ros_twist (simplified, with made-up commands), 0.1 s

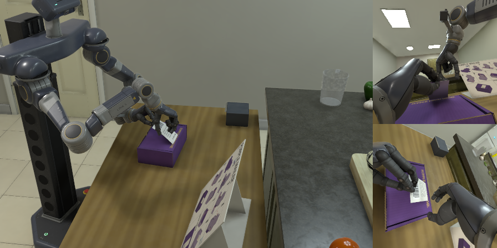R 535 -11 154, 2 -14 -99, 53 84 -10, 36, tips 15 21 124, 23 72 125, 7 73 125, -10 41 66, -21 39 60. L 465 40 149, 87 -40 -30, -41 -23 -89, 0, tips 15 -41 123, 23 -50 125, 6 -53 125, -11 -43 56, -22 -42 51. Base. Camera 1160 -1297 1008, -33 80 -50, 92 38 0

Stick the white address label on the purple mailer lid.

right_twist: {linear: {x: -0.023, y: 0.087, z: -0.034}, angular: {x: 0.00, y: 0.00, z: 0.00}}
right_gripper: {position: 0.037}
right_thumb: {thumb_x: 0.000, thumb_y: 0.000, thumb_z: 0.000}
right_index: {index_x: 0.000, index_y: 0.000, index_z: 0.000}
right_middle: {middle_x: 0.000, middle_y: 0.000, middle_z: 0.000}
right_ring: {ring_x: 0.000, ring_y: 0.000, ring_z: 0.000}
right_little: {little_x: 0.000, little_y: 0.000, little_z: 0.000}
left_twist: {linear: {x: -0.032, y: -0.005, z: -0.056}, angular: {x: 0.00, y: 0.00, z: 0.00}}
left_gripper: {position: 0.000}
left_thumb: {thumb_x: 0.000, thumb_y: 0.000, thumb_z: 0.000}
left_index: {index_x: 0.000, index_y: 0.000, index_z: 0.000}
left_middle: {middle_x: 0.000, middle_y: 0.000, middle_z: 0.000}
left_ring: {ring_x: 0.000, ring_y: 0.000, ring_z: 0.000}
left_little: {little_x: 0.000, little_y: 0.000, little_z: 0.000}
cmd_vel: {linear: {x: 0.000, y: 0.000}, angular: {z: 0.00}}
